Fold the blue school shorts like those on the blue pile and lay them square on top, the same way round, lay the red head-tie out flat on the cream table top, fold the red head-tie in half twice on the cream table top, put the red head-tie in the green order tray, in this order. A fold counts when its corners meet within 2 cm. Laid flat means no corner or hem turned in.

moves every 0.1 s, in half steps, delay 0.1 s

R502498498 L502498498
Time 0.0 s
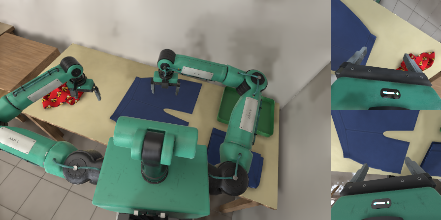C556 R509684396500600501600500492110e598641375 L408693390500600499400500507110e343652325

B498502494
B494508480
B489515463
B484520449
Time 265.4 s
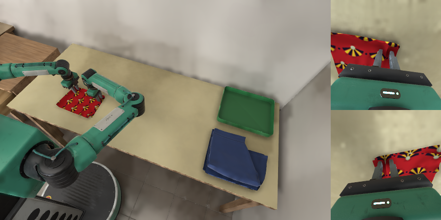C556 R401750432500600500466500406021e471681373 L357750448500600500533500594021e266688424

L501506497500500500495
R501506497500500500495
L499504498500500500497
R501504497500500500497
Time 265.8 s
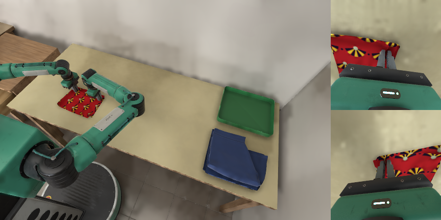C556 R401750432500600501466501406007e471681373 L357750448500600500533500594002e266688424

hold
R500506496498500501497 L501506497
L501506497500500500497
L499504498
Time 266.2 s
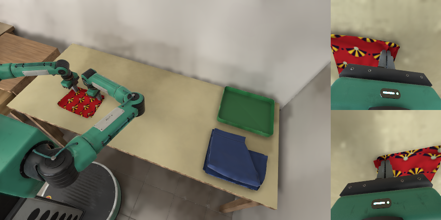C556 R401750432500600500467500406002e471681373 L357750448501600500533500594002e266688424

R501506497
hold
L499506498
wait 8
R501500497500500500518 L501500497500500500518
R501496497 L501494497
R501488497 L500486500
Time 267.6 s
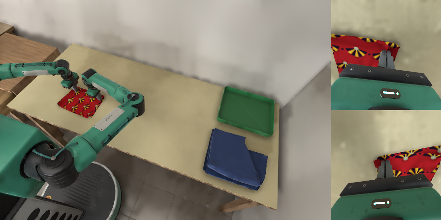C556 R401750432500600500467500406010e471681373 L357750448501600500533500594008e266688424

R502476499 L500476500
R501468502 L503468501
R502468504 L503468503
R501480502 L503480501
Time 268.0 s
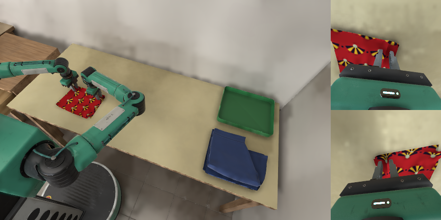C556 R401747432500600500467500406020e471678373 L357747449501600500533500594020e266686424

L502492499
R501498497
hold
R502498499500500500536 L502498499501500502536
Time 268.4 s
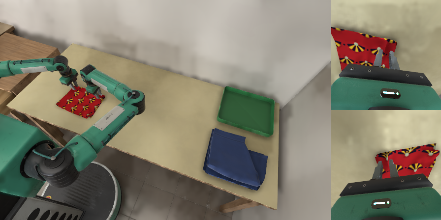C556 R401743433500600500467500406020e471677374 L357743449501600500533500594020e266685425

R504496505498500501500 L505494502499500503500
R507492510497500503500 L510490507496500502500
R509490514496500502500 L512490508496500502500
R509490514496500502500 L512490508496500502500
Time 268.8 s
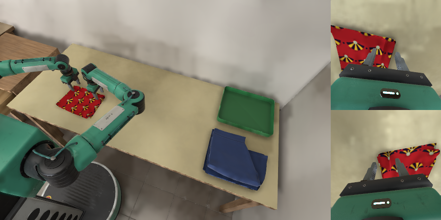C556 R402743434499600499467498406056e471677374 L358742450500600498533502594056e268685425

R503492507
L502496499
hold
hold
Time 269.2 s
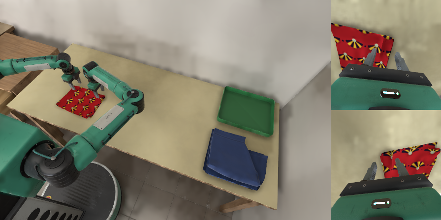C556 R403741436498600497467496406056e470676374 L360741452499600497534504594056e270684426

R501504497 L501506497
R500512496 L501512497
R499522494500502500500 L501520497
R499526494 L498526496
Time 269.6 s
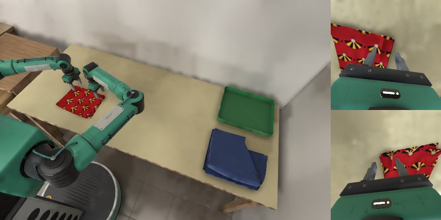C556 R402743436498600497467497406056e470677374 L360743452499600497533503594056e271685426

R499524494499500498500 L498526496501502502500
R497522495 L499522498
R497516495 L501514497500500500500
R500510496 L500510496
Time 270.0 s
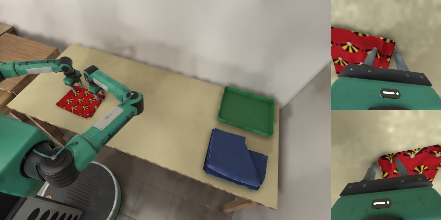C556 R402749435499600496466496406056e469680374 L359749451498600497534504594056e271688426

R501504497
L501500497
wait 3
R501500497 L501500497
R501504497 L501504497
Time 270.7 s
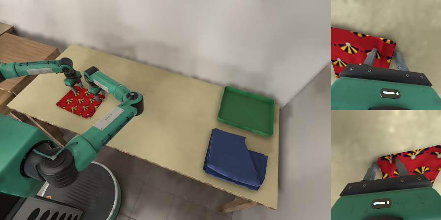C556 R402750435499600496466496406056e469681374 L359750451498600497534504594056e271688425

R501506497 L499506498
R501508497 L499506498
hold
hold
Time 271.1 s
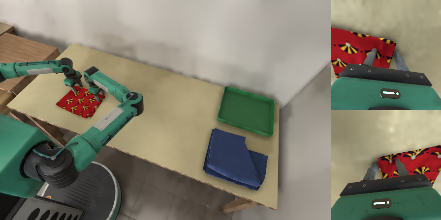C556 R402750435499600497466497406056e469681374 L359750451499600497534504594056e271689425

R501506497
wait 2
R501506497498500501492 L501506497498500501492
hold
R500506496496500502500 L498506496496500502492
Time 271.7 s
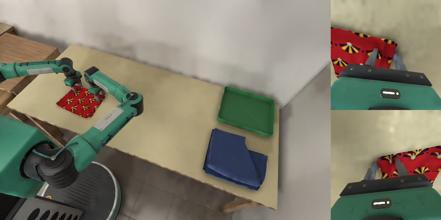C556 R402750435499600496466496406055e469681374 L359750451498600496534504594048e271689425

R499506494494500501492 L498506496495500503500
R499506494492500502500 L498506496493500503492
R498506492490500502492 L497506495491500504500
R498506490491500504500 L498506492491500504492
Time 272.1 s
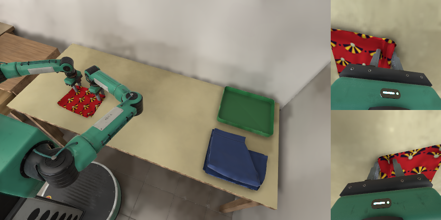C556 R402750435498600493466492406033e468681375 L360750451497600493534508594033e272689426

R497508488491500504492 L498506492493500503500
R497506488 L498506492495500503492
R498506490496500500492
L498506492498500501492
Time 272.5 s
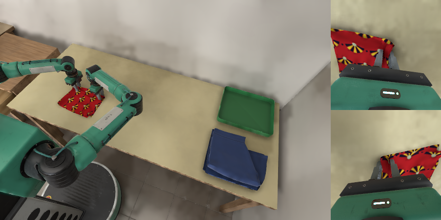C556 R402750435496599489466489407019e468682375 L359750451495599489534512593018e274689426

R499506494496498502492
L497504495498500501496
R500504496498500501496
L499504498498500501497
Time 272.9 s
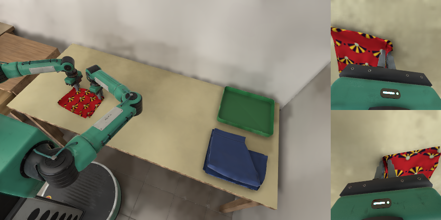C556 R402750435496599488466488407007e468682375 L359750451495599489534512593004e274689426

R498506496500500500497
hold
hold
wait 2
R500506496498500501490
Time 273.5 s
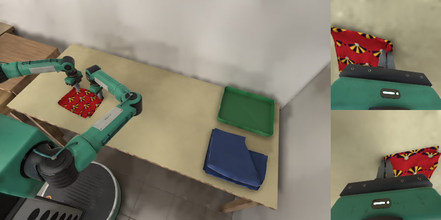C556 R402750434496599488466488407003e467682375 L359750451495599488534513593003e274689426

hold
R501504497500500500500
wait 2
R500494496 L498494496
R500482496 L498480496502498499500
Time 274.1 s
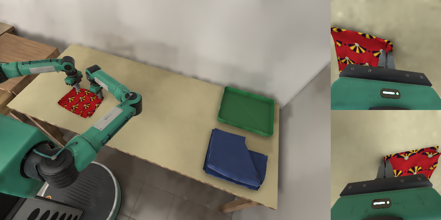C556 R402750434496599488466487407003e467682375 L359750451495599488534513593003e274689426

R499464494503500501500 L499464494
R498452492504500500500 L498452490502498499500
R499448487504500498500 L497448488502500499500
R497450484 L496448486502500499500
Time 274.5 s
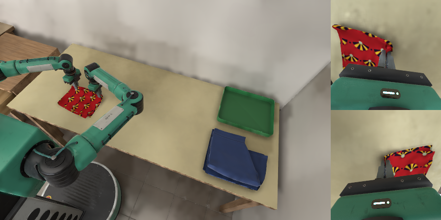C556 R402744434496599489466489407003e469679375 L359744450496599489533512594003e272686426

R494450483502500499500 L496450482504500498500
R493452479504500498500 L494452477
R493450475 L493450475502500499500
R492452473502500499500 L493450475502500499500
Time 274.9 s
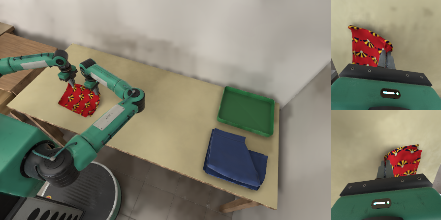C556 R401734431497600491466490406003e472673374 L358734447497600491533509594003e269682426

R492454473502500499500 L492454473503500501500
R492456473504500498500 L491456471504500500500e489478501
R491458471504500498500 L491458471504500498500e484478499
R490460469504500498500 L490460469504500498500
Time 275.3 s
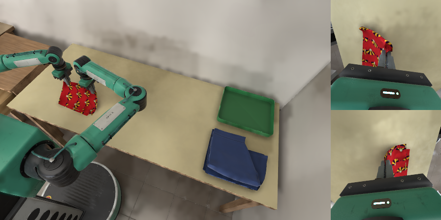C556 R399724425498600493466493406003e474668373 L356724442497600493533507594003e266678426

R489462466504500498500 L489460467
R490462463504500498500 L490462465504500498500
R490462463504500498500 L490464463504500498500
R487464462504500498500 L487464462504500498500
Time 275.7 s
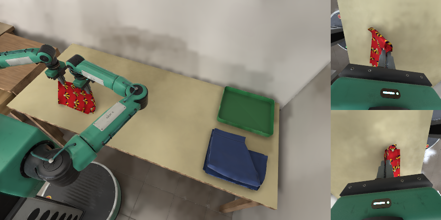C556 R396716419499600496466496406003e476664372 L354716435499600496534504594003e262674425

R487464462504500498500 L489462461504500498500
R490464463504500500500 L489464461
R491468467 L489468466502500499500
R491472471 L491470471
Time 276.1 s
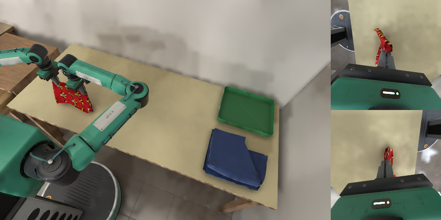C556 R393708411500600500466500406003e477659371 L351708427500600499534501594003e259671424

R492478477 L494476478
R495484485 L498484486
R498490492 L500492491
R500496496
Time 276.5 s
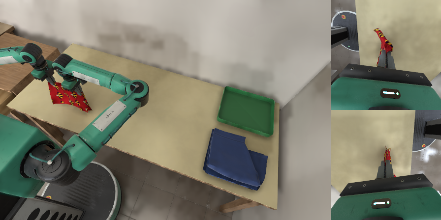C556 R391703406500600500466500406003e477657371 L349703422500600500534500594003e258669424

hold
hold
hold
hold
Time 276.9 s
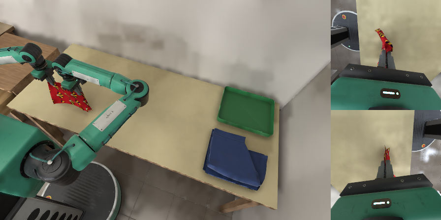C556 R391702405500600500466500406003e477657371 L349702421500600500534500594003e258669424

hold
hold
hold
R503508503 L502508504
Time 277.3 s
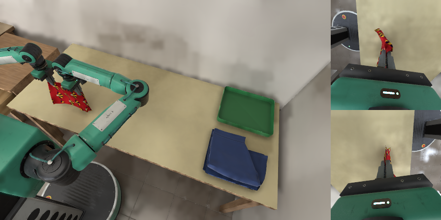C556 R391702405500600500466500406003e477657371 L349702421500600500534500594003e258669424

R505520511497498499500 L504520509497500503500
R510530522494498501500 L509530520495500503500
R513536529491500504500 L513536529493500503500
R514538535491500504500 L514538535491500504500
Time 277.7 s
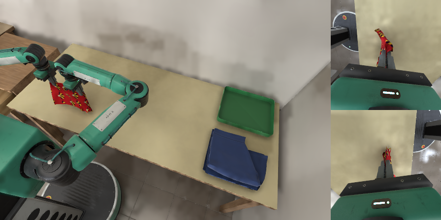C556 R392705407500600498467498406003e476659372 L349705423499600498534502594003e259671424

R516536539491500504500 L516534539491500504500
R516534539491500504500 L514534540491500504500
R515534537491500504500 L513534538491500504500
R514534535490500502500 L514536535490500502500e526510508
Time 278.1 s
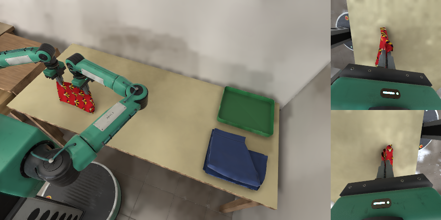C556 R395713416497599490467490406003e475665372 L353713432496599491534510594003e264675426

R514538535490500502500 L514538535490500502500
R514540535491500504500 L512538536491500504500
R513538534491500504500 L513538534493500503500
R513538534493500503500 L513538534493500503500
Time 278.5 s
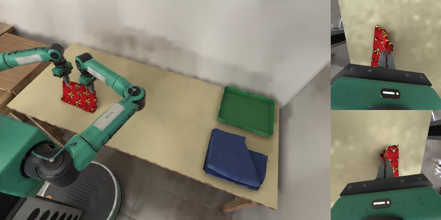C556 R399723425494598481467480408003e472670374 L356723441493598481533520592003e270678427

R513538534493500503500 L513538534491500504500
R514538535493500503500 L514538535491500504500
R514538535492500502500 L514538535493498503500
R514536535492500502500 L513538534495498503500
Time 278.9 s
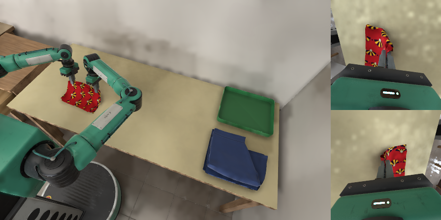C556 R401732433491596475468473409003e467675377 L359732449490596474533527590003e277682429

R513538534493500503500 L511538534495500503500
R513536534495500503500 L512536536493500503500
R514536535495500503500 L514536535493500503500
R512534532495500503500 L512534530495500503500
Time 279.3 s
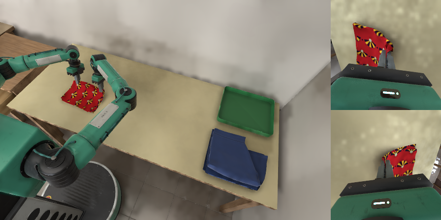C556 R404740441489594469469467411003e459679380 L362740458489594468531534589003e286685430

R511528524496500502500 L510528526
R508518516 L508518518500500500500
R506512513500500500500 L505512511
R503506505 L503506505
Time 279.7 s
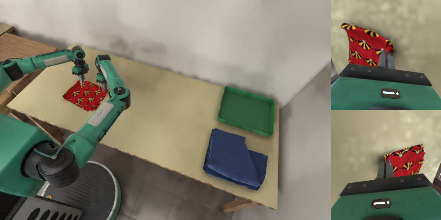C556 R407747448488593465469463412003e452682383 L364747464488593465531537588003e293687430

L503500501498500501500
L501498497
hold
hold
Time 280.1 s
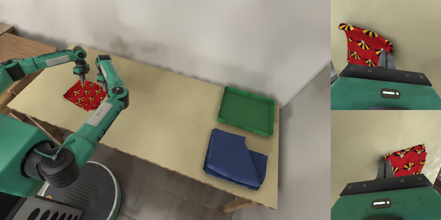C556 R407748449488593465469463412003e450682383 L365748465487593465531537587003e295688430

hold
hold
R501498497498500501500
hold
hold
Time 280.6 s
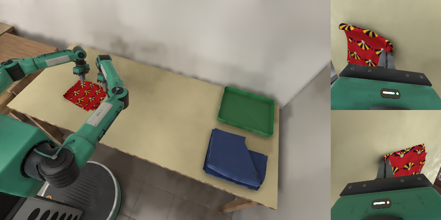C556 R407748449487593465469462413003e450682383 L364748465487593465531537587003e295688430

hold
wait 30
R501494497500500500517
R502490499
R503482503
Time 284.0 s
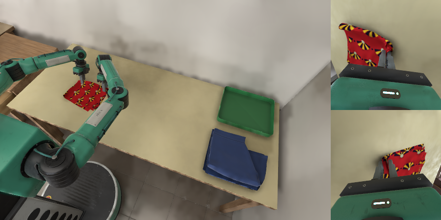C556 R407748449488593465469462413020e450682383 L364748465487593465531537587003e295688430

R504476505
R505466506
R506462508
R504474505
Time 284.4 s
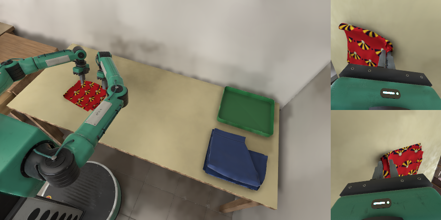C556 R408742451487593465469462413020e449680384 L364748465487593465531537587003e295688430

hold
hold
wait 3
R507484490506498499530
R514472483513494499500
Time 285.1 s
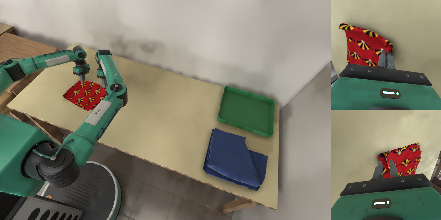C556 R408740451488593464469462413020e449678384 L364748465487593465531537587003e295688430

R518466472519490498500
R516468462522486496500
R510480456519480498500
R505492449515476500500
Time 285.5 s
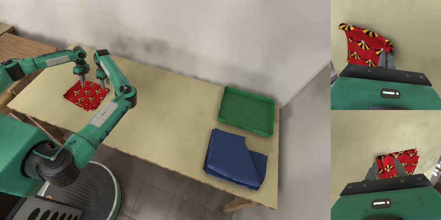C556 R411734446492597477475475406050e463674379 L364748465487593465531537587003e295688430

R499500441513476500500
R495502436513474500500
R491502433512474501500
R488502435511474499500
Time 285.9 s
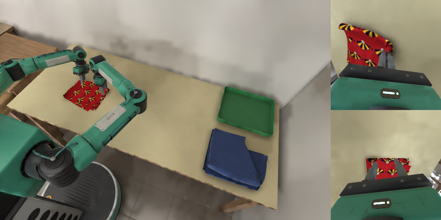C556 R411734434496599487493487401050e475674372 L364748465487593465531537587003e295688430

R484504437511476499500
R481506440509476500500
R480510443508476498500
R481514445505478497500
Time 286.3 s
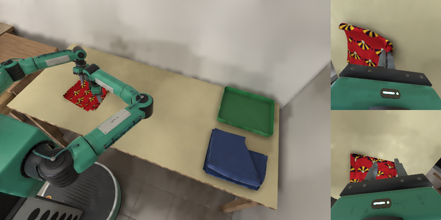C556 R408735422498600494510494401050e482674366 L364748465487593465531537587003e295688430

R482516451504480500500e507504492
R483516459504484500500
R486514469504488498500
R489510476502490499500
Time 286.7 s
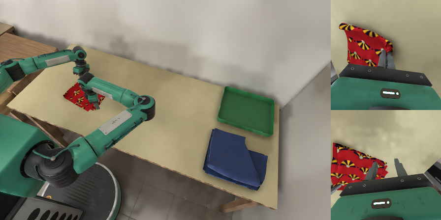C556 R404738411499600499527500404050e484675364 L364748465487593465531537587003e295688430

R494504487
hold
hold
hold
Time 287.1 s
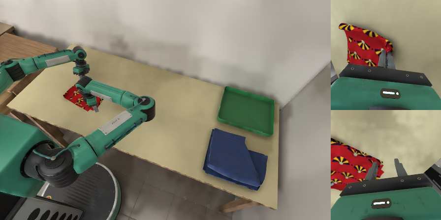C556 R403740408500600500531500405050e484676364 L365748465487593465531537587003e295688430

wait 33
R497498497500506500470
R491500495500514500500
R486500493497522499500
R484502494496528500500
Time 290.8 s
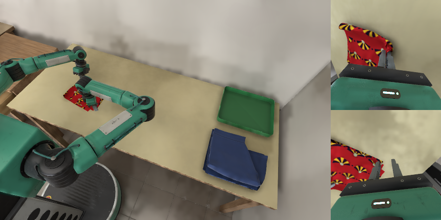C556 R402740408500600500528500404033e483676365 L365748465487593465531537587003e295688430

R484504494496530500500
R486506493496530500500
R486506493497528499500
R486508493497530499500
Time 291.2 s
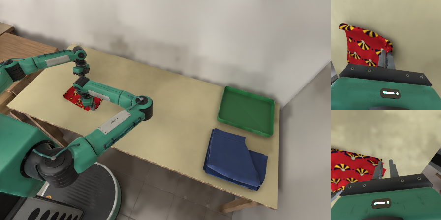C556 R398741406499600496505497400020e481678366 L364748465487593465531537587003e295688430

R487508495496530502500
R487510495496530502500
R489514496497526499500
R489518496497520499500
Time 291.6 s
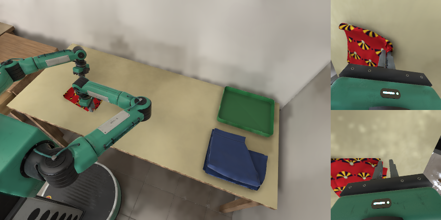C556 R396743406498600494482494402020e479681367 L364748465487593465531537587003e295688430

R492520497497516499500
R494522496498512501500
R497518497500510500500
R497512497500508500500
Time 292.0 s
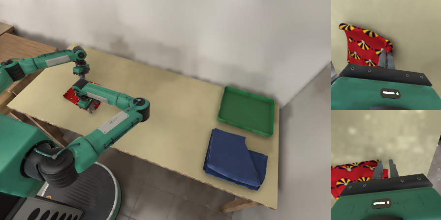C556 R394748405497600492470492405020e477685368 L364748465487593465531537587003e295688430

R499506498
R499502498
hold
hold
hold
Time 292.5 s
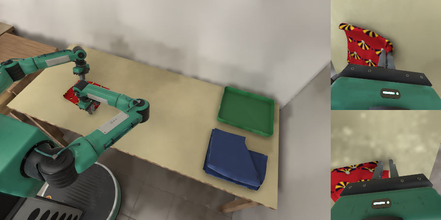C556 R393750405497600492466492406020e476686368 L364748465487593465531537587003e295688430

hold
hold
hold
R501500497
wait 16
R498502496
R496500495
R494500492
R491500491
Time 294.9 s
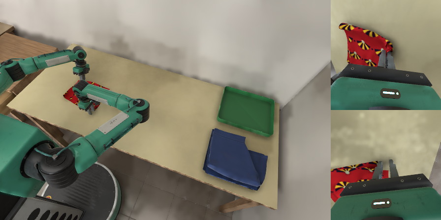C556 R393750405497600492466492406020e476686368 L364748465487593465531537587003e295688430

R489500490
R486500489
R484500490
R485500491
